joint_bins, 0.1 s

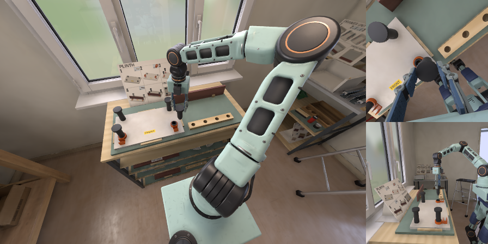R joints 61 48 84 112 -51 71 -111, 460 -14 189, 0 0 -100, -45 -89 0, 50. Torso joints 427. Base. Head -17 52. Camera -8 113 676, 59 -18 -79, -30 -95 0

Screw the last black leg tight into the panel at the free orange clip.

126 130 127 129 126 127 124 72 128 128 128 128 128 128
